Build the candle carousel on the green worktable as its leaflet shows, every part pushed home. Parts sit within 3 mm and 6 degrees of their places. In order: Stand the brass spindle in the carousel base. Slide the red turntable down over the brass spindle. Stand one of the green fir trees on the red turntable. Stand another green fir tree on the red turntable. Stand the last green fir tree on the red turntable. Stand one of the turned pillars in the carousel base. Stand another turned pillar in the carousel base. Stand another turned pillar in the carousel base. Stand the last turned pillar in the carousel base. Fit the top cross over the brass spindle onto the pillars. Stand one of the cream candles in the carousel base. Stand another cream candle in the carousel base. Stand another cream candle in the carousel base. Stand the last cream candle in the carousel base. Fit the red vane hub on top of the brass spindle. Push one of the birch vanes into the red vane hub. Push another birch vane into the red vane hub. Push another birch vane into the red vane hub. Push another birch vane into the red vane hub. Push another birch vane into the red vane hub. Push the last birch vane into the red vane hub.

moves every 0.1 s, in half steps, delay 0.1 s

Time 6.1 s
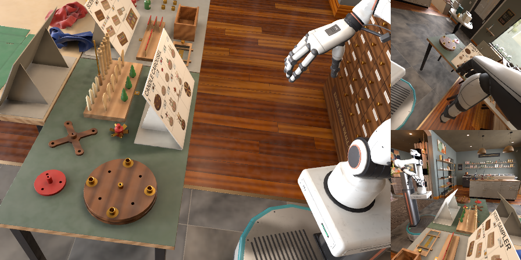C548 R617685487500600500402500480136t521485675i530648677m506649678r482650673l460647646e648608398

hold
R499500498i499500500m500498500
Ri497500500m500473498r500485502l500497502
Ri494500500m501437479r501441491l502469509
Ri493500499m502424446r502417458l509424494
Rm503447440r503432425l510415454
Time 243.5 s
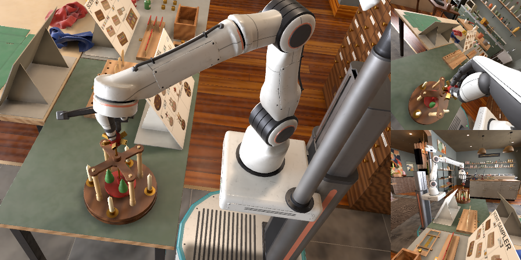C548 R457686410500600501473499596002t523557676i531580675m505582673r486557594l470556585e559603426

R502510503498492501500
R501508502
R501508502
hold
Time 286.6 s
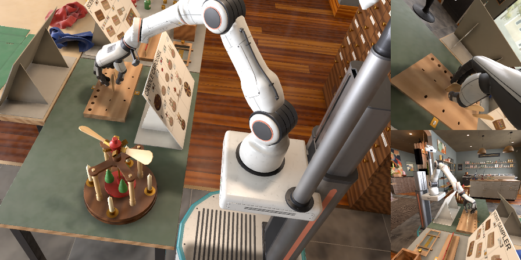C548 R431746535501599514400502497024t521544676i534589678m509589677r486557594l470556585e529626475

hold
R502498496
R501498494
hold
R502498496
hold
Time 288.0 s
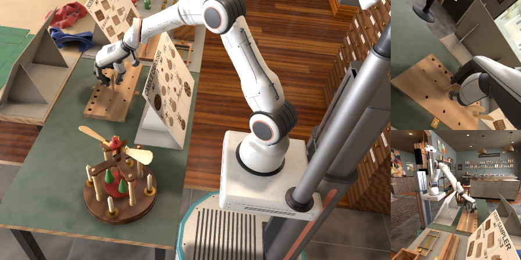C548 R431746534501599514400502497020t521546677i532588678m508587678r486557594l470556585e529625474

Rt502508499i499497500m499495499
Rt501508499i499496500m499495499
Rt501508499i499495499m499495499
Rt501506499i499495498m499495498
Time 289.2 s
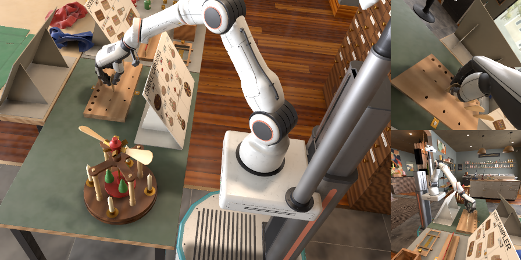C548 R431745534501599514400502497000t523558676i531580677m506576675r486557594l470556585e529625474

R502484499
R502482499
R502480499
R502478499
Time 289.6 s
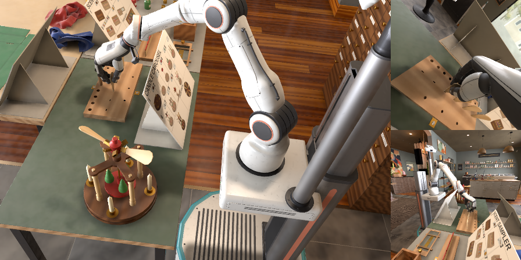C548 R431742534501599514400502497000t523558676i531580677m505576675r486557594l470556585e530624474

R502478499
R502482499
hold
hold
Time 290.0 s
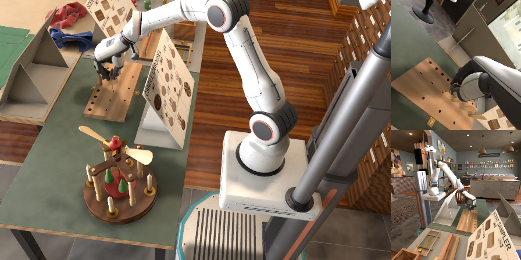C548 R431738534501599514400501497000t523558676i531580677m505576675r486557594l470556585e531623473

hold
hold
hold
R503498500
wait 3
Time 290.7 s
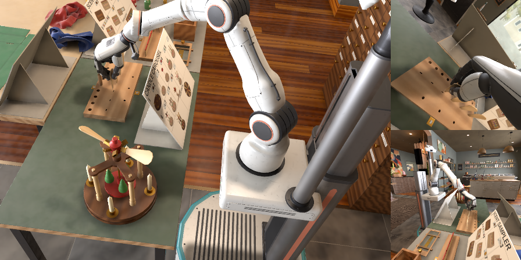C548 R431738534501599514400502497000t523558676i531580677m505576675r486557594l470556585e531623473

R502476496497502500500
R503456490494502499500
R505448477486506498500
R510456463474510494500
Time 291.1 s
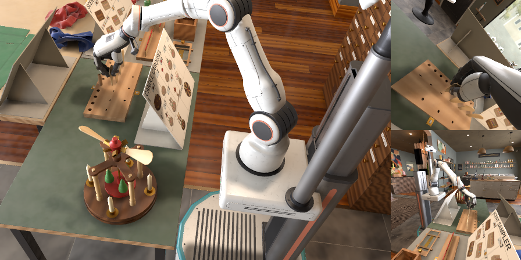C548 R431732533502599511400502499000t523558676i531580677m505576675r486557594l470556585e532622472

R513460456470512492500
R515466452469514490500
R516472447467514489500
R519472444466514487500
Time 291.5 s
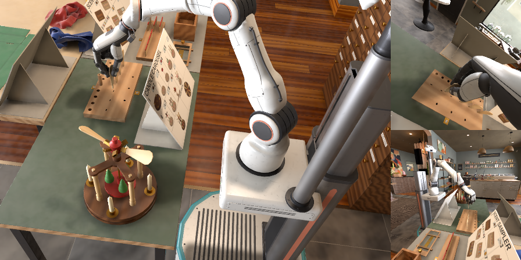C548 R434725524507599492400507506000t523558676i531580677m505576675r486557594l470556585e534619470

R520470442465514486500
R519470437467512484500
R518470433467512484500
R520470432467512484500
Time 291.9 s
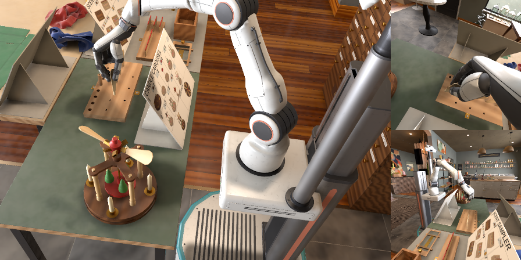C548 R439718508515592464403521514000t523558676i531580677m505576675r486557594l470556585e535618469

R520470429467512484500
R519472427467512484500
R519472427467510484500
R520474432467510482500
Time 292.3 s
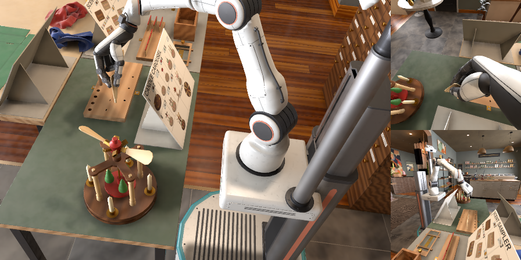C548 R443712492519579442408535517000t523558676i531580677m505576675r486557594l470556585e537616466

R520474434467510482500
R518476436467510482500
R518478436467512482500
R519482437467512482500
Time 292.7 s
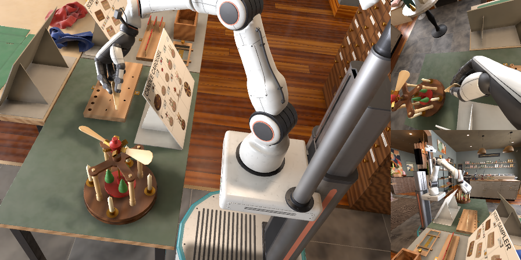C548 R447705477523561424415550514000t523558676i531580677m505576675r486557594l470556585e538615465

R517484441467510482500
R517486444467508482500
R515486442467508482500
R515488442468510483500
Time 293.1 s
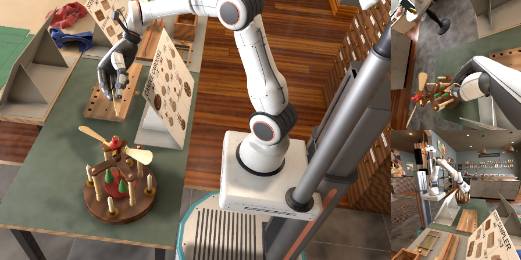C548 R450701463523538410423564507000t523558676i531580677m505576675r486557594l470556585e538615464

R515492438471508484500
R514496434474506484500
R510502439485504489500
R508508450
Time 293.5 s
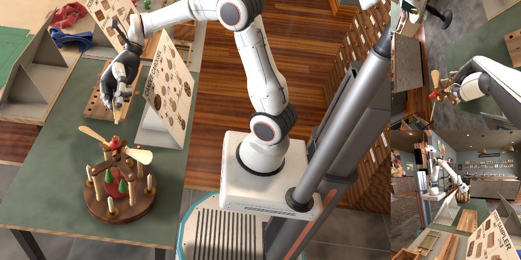C548 R453699449520517404432573498000t523558676i531580677m505576675r486557594l470556585e537614462

R506506471
R503502490500500500500
hold
hold
R503498500
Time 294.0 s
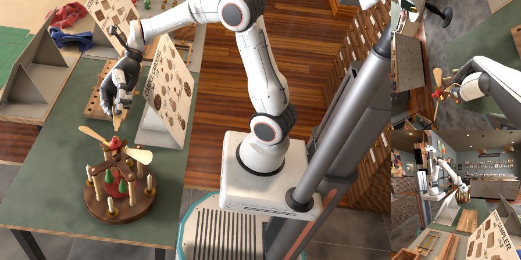C548 R453700444520516403432574498000t523558676i531580677m505576675r486557594l470556585e538613460

hold
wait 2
R506502488492502503500
R512504479486504505500
R510504480490502503500
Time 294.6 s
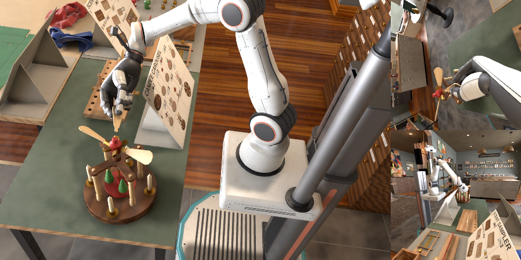C548 R454700444520514403432573497000t523558676i531580677m505576675r486557594l470556585e538613460

R506502488
R501500492
R501502492
R503504493
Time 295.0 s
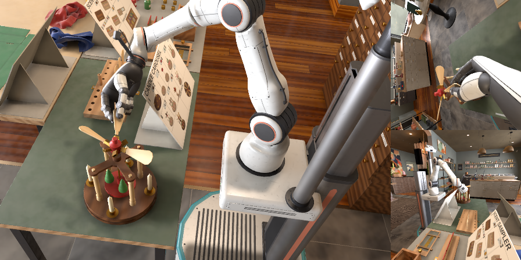C548 R455700440519510402431572494000t523558676i531580677m505576675r486557594l470556585e538613460

R504504495
R502504496501500502500
R502500496506500501500
R503488493516500501500
